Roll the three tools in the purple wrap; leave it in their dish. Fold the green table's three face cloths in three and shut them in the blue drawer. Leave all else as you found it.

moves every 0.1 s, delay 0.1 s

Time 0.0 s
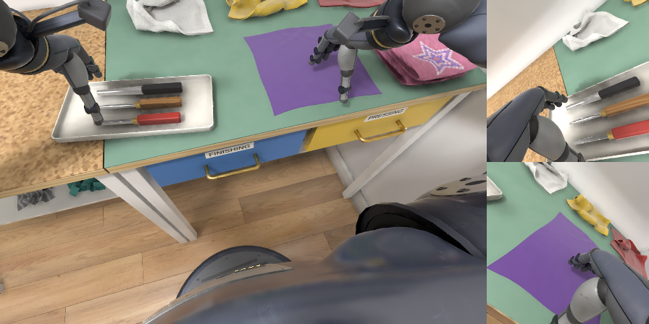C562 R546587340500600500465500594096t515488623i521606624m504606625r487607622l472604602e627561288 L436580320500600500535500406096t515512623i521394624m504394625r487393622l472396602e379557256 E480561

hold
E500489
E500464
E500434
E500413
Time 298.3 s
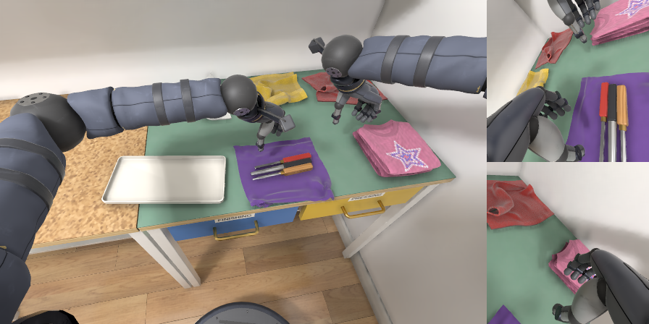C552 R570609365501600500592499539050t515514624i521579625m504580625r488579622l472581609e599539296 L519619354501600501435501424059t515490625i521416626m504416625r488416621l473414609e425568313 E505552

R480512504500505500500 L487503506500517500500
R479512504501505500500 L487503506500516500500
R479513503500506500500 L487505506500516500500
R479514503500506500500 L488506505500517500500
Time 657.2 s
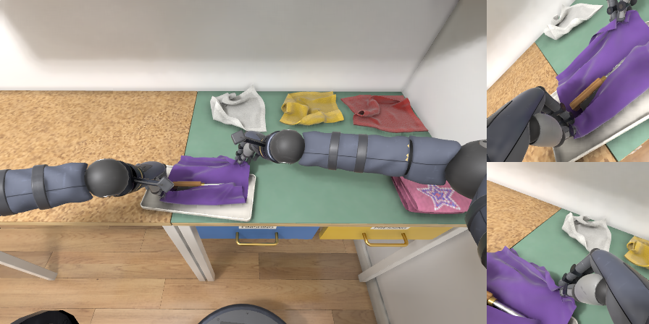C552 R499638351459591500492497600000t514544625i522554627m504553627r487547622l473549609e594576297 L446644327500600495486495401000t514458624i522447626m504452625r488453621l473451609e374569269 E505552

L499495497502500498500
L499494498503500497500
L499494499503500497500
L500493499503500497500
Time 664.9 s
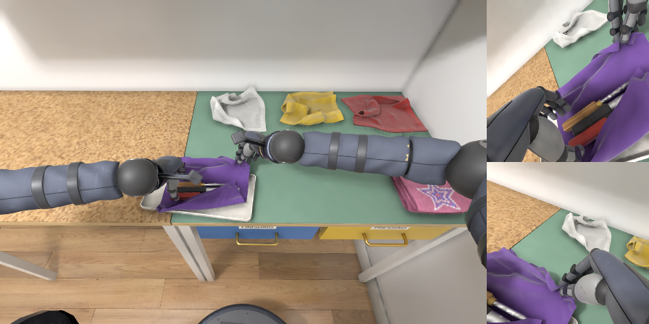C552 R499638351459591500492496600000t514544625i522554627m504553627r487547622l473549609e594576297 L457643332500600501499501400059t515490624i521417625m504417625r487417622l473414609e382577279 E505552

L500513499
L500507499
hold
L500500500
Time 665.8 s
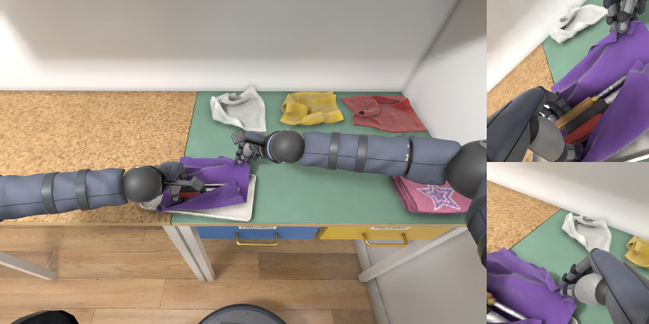C552 R499638351459591500492496600000t514544625i522554627m504553627r487547622l473549609e594576297 L457648332500600501500501400050t515488625i521423626m504424626r487425622l473424609e382580279 E505552

Lt501483498i500505499m500500499r501501499
Lt501472494i500511498m500503498r501502499
Lt502470493i499514497m500506498r500505499
Lt502469492i499516497m500509498r500504499l500502500
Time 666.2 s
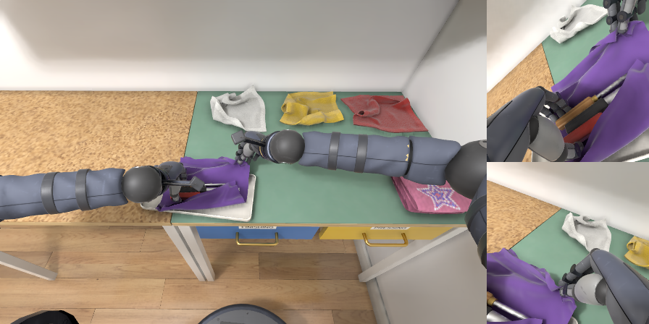C552 R499638351459591500492496600000t514544625i522554627m504553627r487547622l473549609e594576297 L457649332500600501500501400048t516485624i521421625m504421625r487423622l473423610e382580279 E505552

Li499517497l500503500
hold
Li500518497
Lt501469492m500510498l500501500
hold
hold
hold
Lm501510498
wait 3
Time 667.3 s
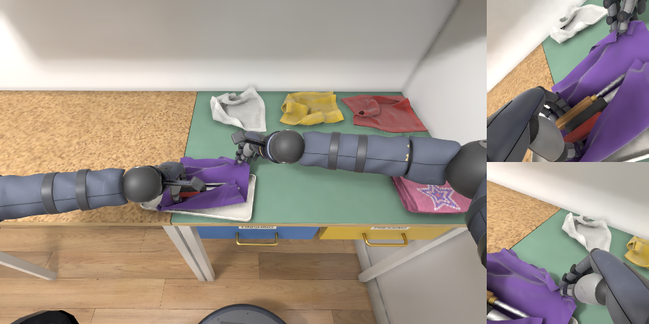C552 R499638351459591500492496600000t514544625i522554627m504553627r487547622l473549609e594576297 L457649332500600501500501400048t516484624i521421625m504422625r487423622l472427610e382580279 E505552

hold
hold
hold
hold
hold
hold
hold
hold
hold
hold
hold
Ll500501500
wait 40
L500498500500499501500
L501496500500499502500
L501496500500500503500
L501496500500500503500
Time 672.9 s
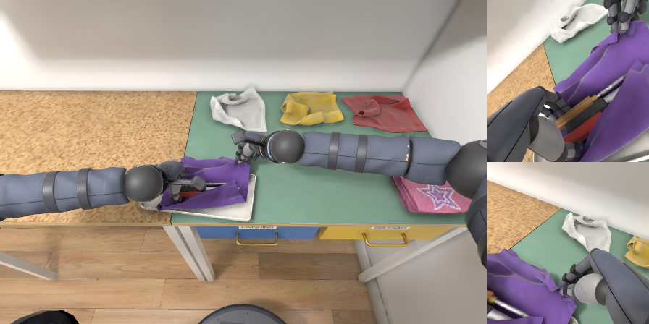C552 R499638351459591500492497600000t514544625i522554627m504553627r487547622l473549609e594576297 L456647332497600501500501400048t516484624i521421625m504422625r487423622l472427610e383580280 E505552

L502495500501500502500e503497506
L501495500501500502500
hold
hold
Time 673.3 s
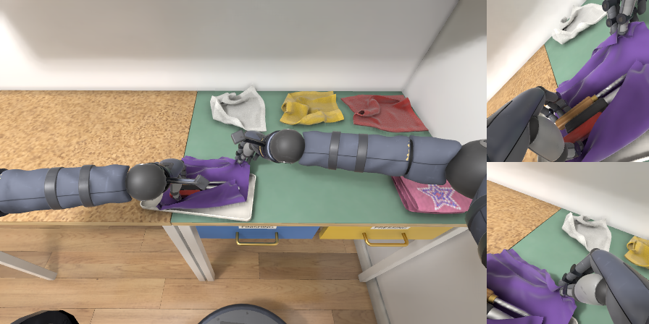C552 R499637351459591500491496600000t514544625i522554627m504553627r487547622l473549609e594576297 L457646332494600502500502400048t516484624i521421625m504422625r487423622l472427610e384579282 E505552

hold
hold
hold
hold
hold
hold
hold
hold
hold
hold
hold
hold
hold
hold
hold
hold
hold
L501499499
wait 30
L500499502500502500500
L500499504500503500500
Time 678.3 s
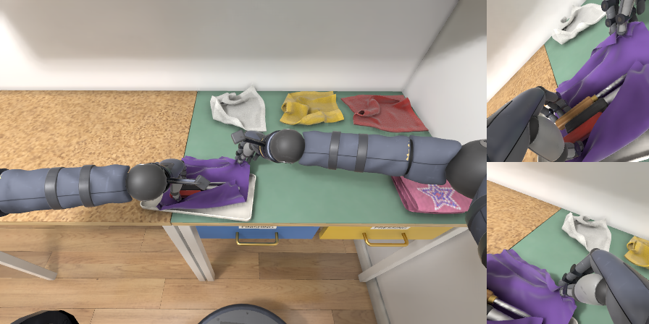C552 R499637351459591500492497600000t514544625i522554627m504553627r487547622l473549609e594576297 L457646332494600502500502400048t516484624i521421625m504422625r487423622l472427610e384579282 E505552

L500499505500503500500
L500500505500504500500
L500500505500504500500
L500499504500503500500
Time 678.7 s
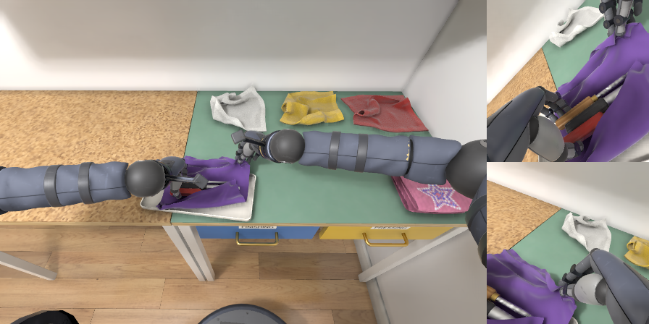C552 R499637351459591500492497600000t514544625i522554627m504553627r487547622l473549609e594576297 L457646334494600502495502400048t516484624i521421625m504422625r487423622l472427610e384578282 E505552

hold
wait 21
L500500500
hold
hold
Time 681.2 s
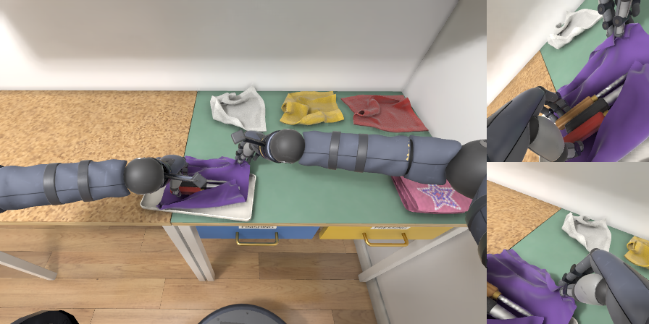C552 R499637351459591500492497600000t514544625i522554627m504553627r487547622l473549609e594576297 L457646335494600502493502400048t516484624i521421625m504422625r487423622l472427610e384578282 E505552

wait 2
Lt502469492
hold
L500499501500501500500
L501499505500503500500t501469492
L501499507500504500500
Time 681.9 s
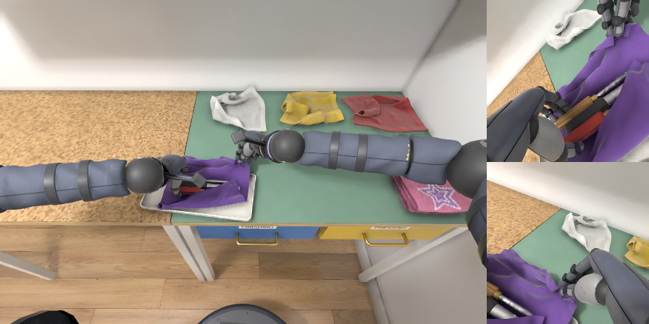C552 R499637351459591500492496600000t514544625i522554627m504553627r487547622l473549609e594576297 L457646336494600502491502400048t517484624i521421625m504422625r487423621l472427610e384577282 E505552

L501499507500505500500
L500500505500504499500
L499501502500503498500
L499503501499502497500
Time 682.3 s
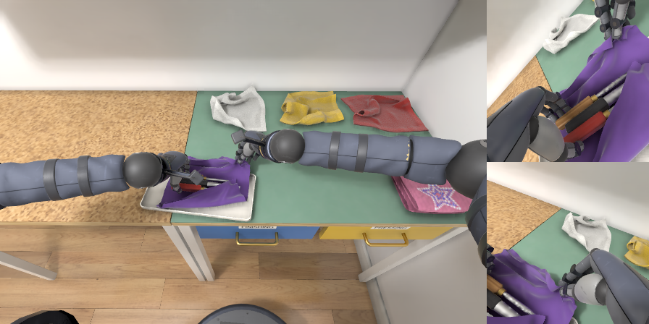C553 R499637351459591500492497600000t514544625i522554627m504553627r487547622l473549609e594576297 L457646338495600502485502401048t517484624i521421625m504422625r487423621l472427610e383577282 E505552

L499506500499500496500
L499506500499500496500
hold
hold
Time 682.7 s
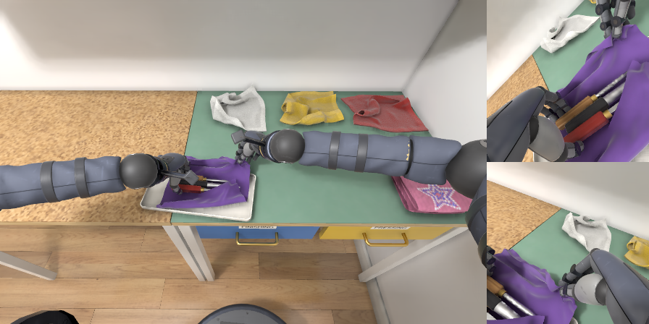C552 R499637351459591500492497600000t514544625i522554627m504553627r487547622l473549609e594576297 L457648338500600501484501401048t517484624i521421625m504422625r487423621l472427610e382577280 E505552

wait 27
Lt501471493i500517497m500509498r500503500l500499500
Lt500482497i500510499m500504499r501500500l500495500
Lt499497500i500501500m500499500r500497500l500491500
Lt498503500i500497500m500497500r500495500l500490500
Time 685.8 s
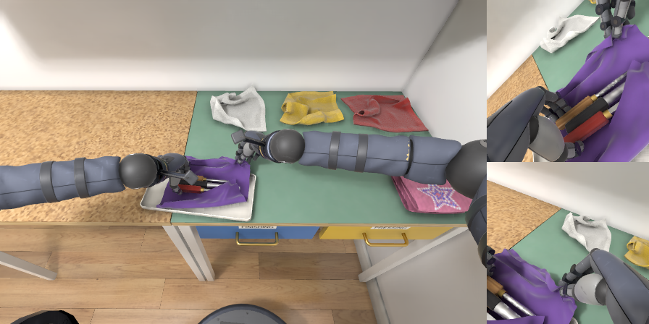C552 R499637351459591500492496600000t514544625i522554627m504553627r487547622l473549609e594576297 L457648338500600501484501401050t516485624i521420625m504421625r488421622l472422610e382577280 E505552

Lt498504500m500497500
hold
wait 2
Lt500499500
hold
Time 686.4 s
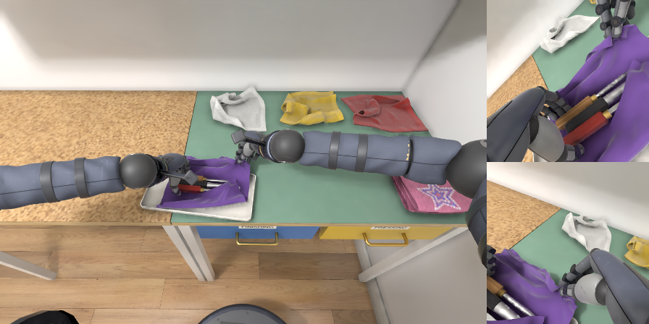C552 R499637351459591500492496600000t514544625i522554627m504553627r487547622l473549609e594576297 L457648338500600501484501401055t515488625i521418625m504418625r487418622l472416610e382577280 E505552

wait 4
L500490500
L500481499
L498481496500499500500
L495485491500498500500
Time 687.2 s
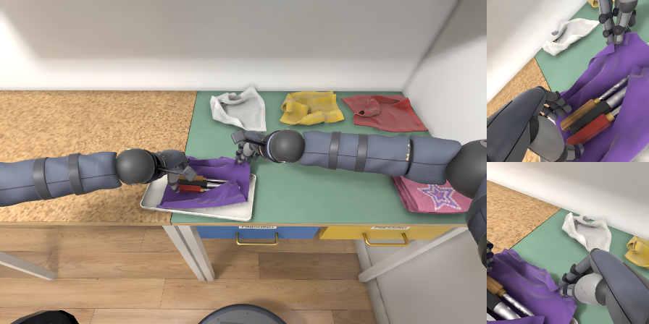C552 R499637351459591500492496600000t514544625i522554627m504553627r487547622l473549609e594576297 L456642337500600501485501401055t515488625i521418625m504418625r487418622l472416610e381574279 E505552

L492489485500497500500
L489491481
L488494480500499500500
L489496481
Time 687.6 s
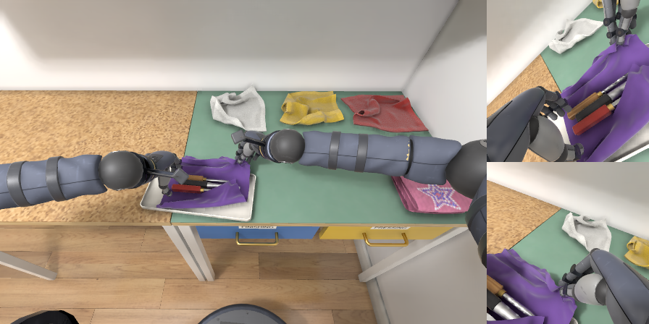C552 R499637351459591500491497600000t514544625i522554627m504553627r487547622l473549609e594576297 L452638330500600501488501401055t515488625i521418625m504418625r487417622l472416610e376572273 E505552

L490498481
L490498483
L494499489
L498500496
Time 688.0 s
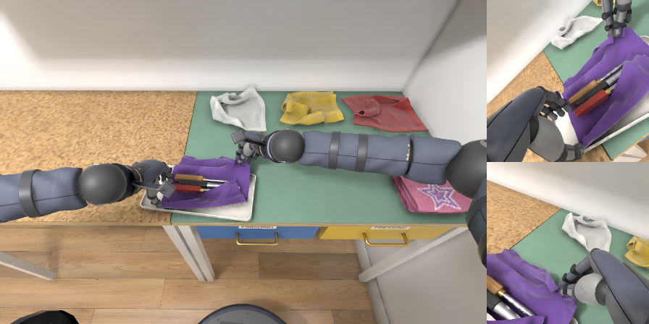C552 R499637351459591500491497600000t514544625i522554627m504553627r487547622l473549609e594576297 L448637323500600501488501401055t515488625i521418625m504418625r487418622l472416610e373570268 E505552

hold
hold
hold
Lt500496500i500504500m500504500r500504500l500503500
Lt500488500i500512500m500512500r500512500l500510500
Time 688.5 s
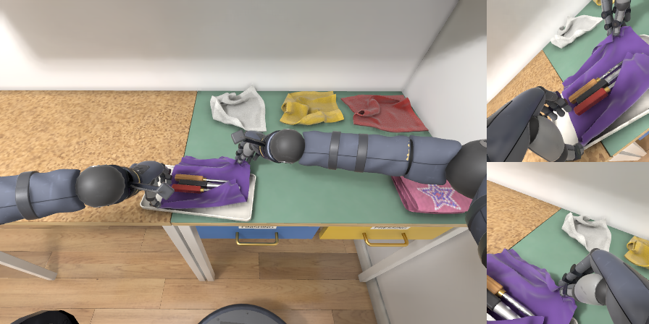C552 R499637351459591500492497600000t514544625i522554627m504553627r487547622l473549609e594576297 L448637323500600501488501401055t515488625i521418625m504418625r487418622l472416610e372569267 E505552

Li500512500m500512500r500512500l500510499
Lt500489500i500512500m500512500r500512500l500510499
Lt500499500i500501500m500501500r500506500l500507500
Lt501492498i500504499m500502499r500504500l500505500
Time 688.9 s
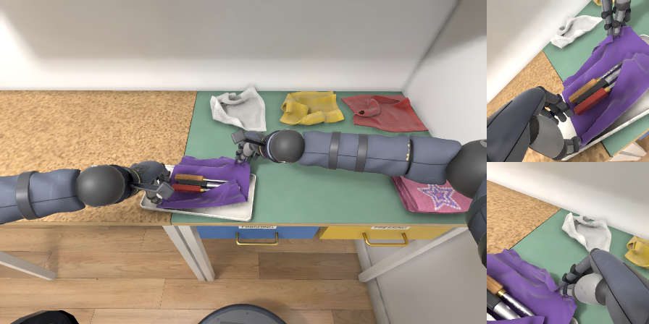C552 R499637351459591500492496600000t514544625i522554627m504553627r487547622l473549609e594576297 L448637323500600501488501401028t515475625i521432625m504432625r487432622l472428609e373569267 E505552

Lt500499500i500501500m500501500
Lt501493498i500505499m500503499
Lt500500501i500501501m500502501
Lt500496499i500501500m500501500
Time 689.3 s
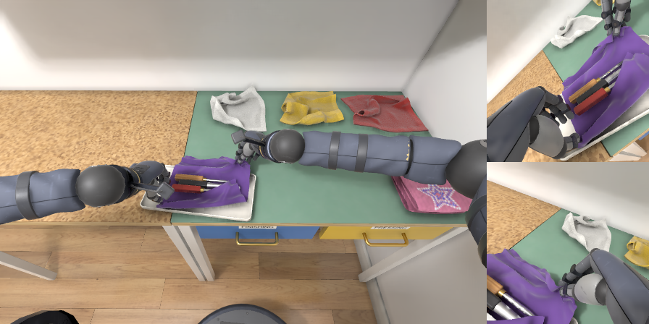C552 R499637351459591500492496600000t514544625i522554627m504553627r487547622l473549609e594576297 L448637323500600501488501401023t515472624i521434625m504433625r487435622l472432609e373569267 E505552

Lt501490498i500505499m500503500
Lt500501501i500501500m500501500
Li500499500
hold
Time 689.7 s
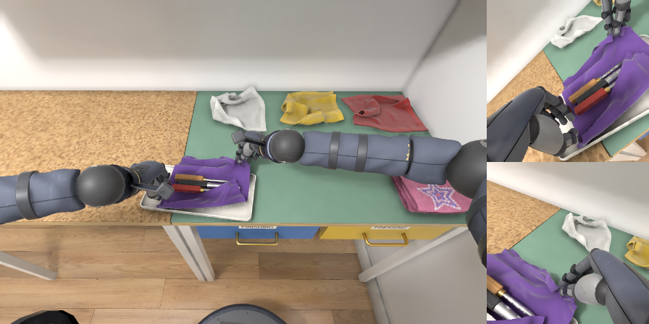C552 R499637351459591500492496600000t514544625i522554627m504553627r487547622l473549609e594576297 L448637323500600501488501401016t516467624i521437625m504436625r487435622l472432609e373569267 E505552

hold
Lt500501500
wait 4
L502504498495496500500e504499509
L504508496489493501500
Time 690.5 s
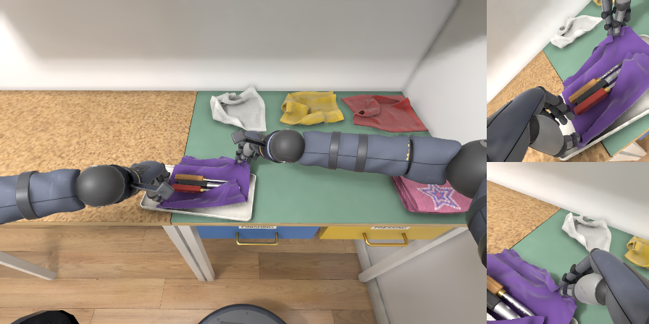C552 R499637352459591500492496600000t514544625i522554627m504553627r487547622l473549609e594576297 L448638323500600500488500401021t515471625i521436625m504435625r487435622l472432609e373569268 E505552

L504509497487492501500
L503509498488493501500
L502509498491495500500
L501509499494496500500
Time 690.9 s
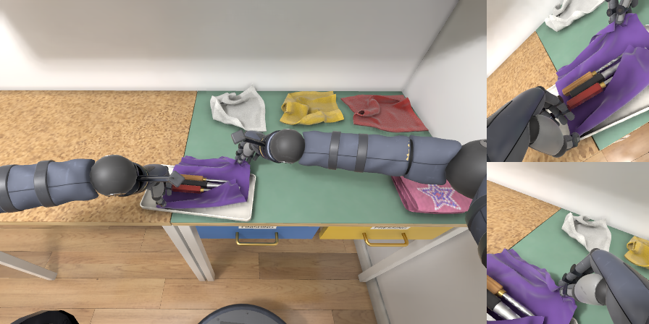C553 R499637351459591500492497600000t514544625i522554627m504553627r487547622l473549609e594576297 L450642321500598482499482402021t515471625i521436625m504435625r487435622l472432609e377571274 E505552

L500509500
L500508500
L500507500
L500506500
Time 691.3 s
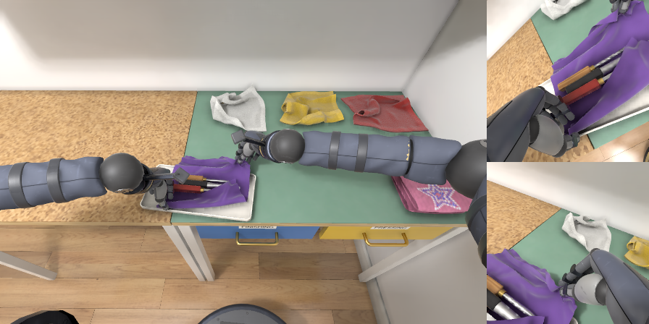C552 R499637351459591500492496600000t514544625i522554627m504553627r487547622l473549609e594576297 L450645321501598479502479402021t515471625i521436625m504435625r487435622l472432609e378572275 E505552

L500504501
L500502502
L500501502
hold
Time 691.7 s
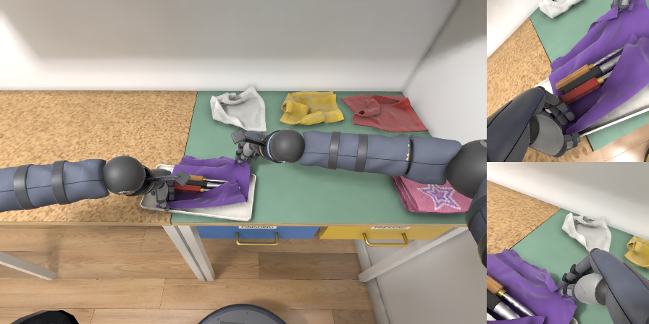C552 R499637351459591500492496600000t514544625i522554627m504553627r487547622l473549609e594576297 L450647321501598479502479402021t515471625i521436625m504435625r487435622l472432609e378573276 E505552

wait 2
Lt500494500i500503501m500505500r500506500l500505500
hold
Lt500497500i500505500m500505500r500506500l500505500
Lt500500499i500507500m500505500r500506500l500505500
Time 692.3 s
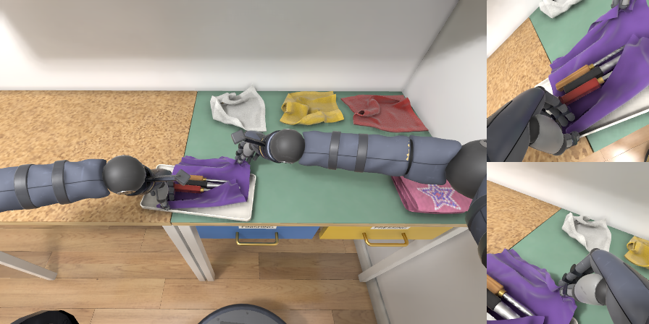C552 R499637352459591500492496600000t514544625i522554627m504553627r487547622l473549609e594576297 L450647321501598479502479402014t515468625i521438626m504440625r487440622l472437609e378573276 E505552

Li500506500m500505500r500506500l500505500
Li500506500m500505500r500506500l501505500
Li500507499m500505500r500506500l501505500
Li500507499m500505500r500506500l500505500
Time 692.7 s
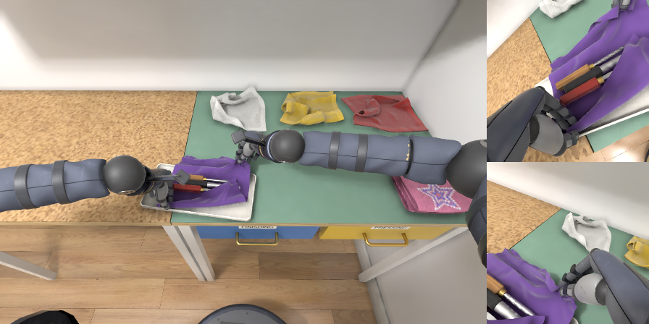C552 R499637351459591500492497600000t514544625i522554627m504553627r487547622l473549609e594576297 L450647321501598479502479402008t515468624i521446626m504446626r487447622l472443609e378573275 E505552

Li500506499m500506500r500505499l500505500
Li500504499m500506500l500505500
Lt501492499i499503499m500502499l500504500
Lt501484495i499506497m500503497
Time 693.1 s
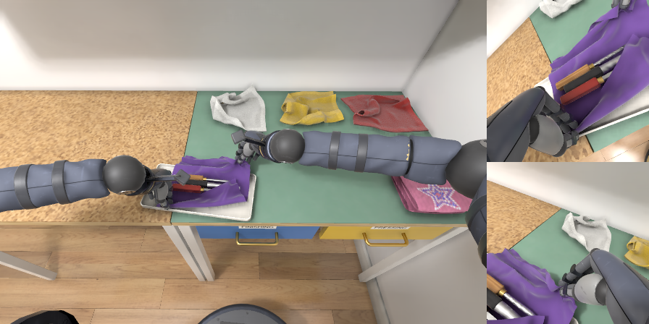C552 R499637351459591500492496600000t514544625i522554627m504553627r487547622l473549609e594576297 L450647321501598479502479402001t515468624i521453625m504453626r487453621l472449609e378573275 E505552

Lt502480493i499509496m501503497
Lt501487496i499506497m500502499
Lt501490498i499506498m500501500
Lt501489497
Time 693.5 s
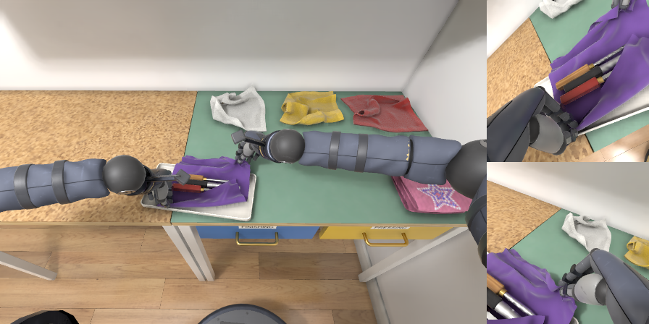C552 R499637351459591500492496600000t514544625i522554627m504553627r487547622l473549609e594576297 L450647321501598479502479402000t515464624i521451625m504453624r487453621l472451609e378573276 E505552

L500501500t502488496i499508497m501502499
Lt502486495i499509496m501504498
L500502500t502484495i499509496
Lt502483494i499510495
L500503500t502482494m500504498
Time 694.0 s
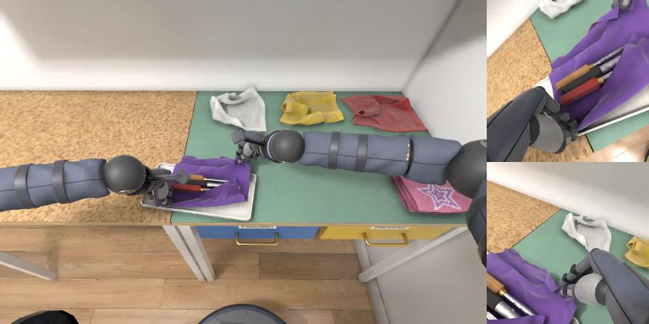C552 R499637352459591500492496600000t514544625i522554627m504553627r487547622l473549609e594576297 L450647322501598479502479402000t515464624i521452625m505453625r487453621l472451609e378573276 E505552

Lt502482493i498512495m500505498
Lt502481493
hold
hold
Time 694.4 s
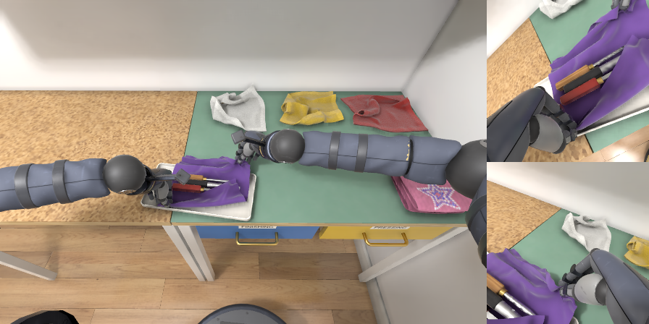C552 R499637352459591500492496600000t514544625i522554627m504553627r487547622l473549609e594576297 L450647322501598479502479402000t514464624i520452625m504453625r487453621l472451609e378573276 E505552

Lt503480493i501512495
hold
hold
hold
Lm501505497
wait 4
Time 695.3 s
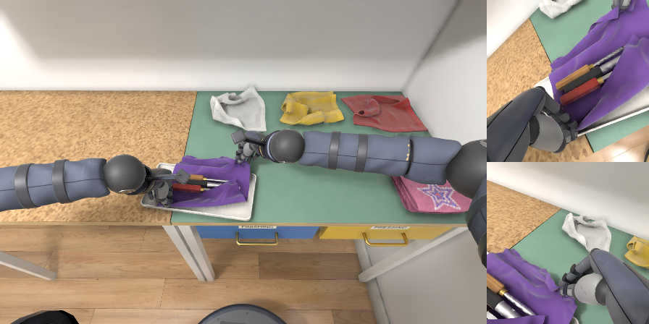C552 R499637352459591500492496600000t514544625i522554627m504553627r487547622l473549609e594576297 L450647322501598479502479402000t515463624i521452625m505453625r487453621l472451609e378573276 E505552

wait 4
L500500500
L500497501
L500493503
L500491503
L501492502
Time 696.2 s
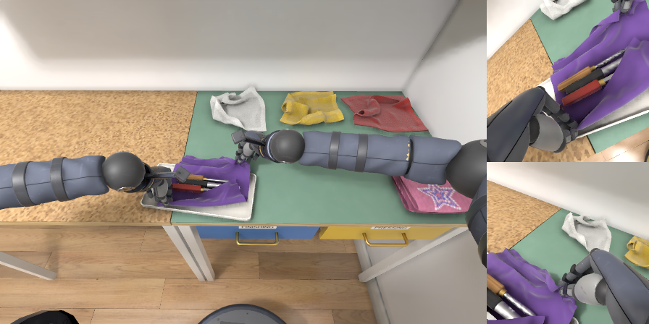C552 R499637351459591500492497600000t514544625i522554627m504553627r487547622l473549609e594576297 L450644322501598479502479402000t515463624i521452625m505453625r487453621l472451609e378572276 E505552

L501493501
L501495501
L500498501
hold
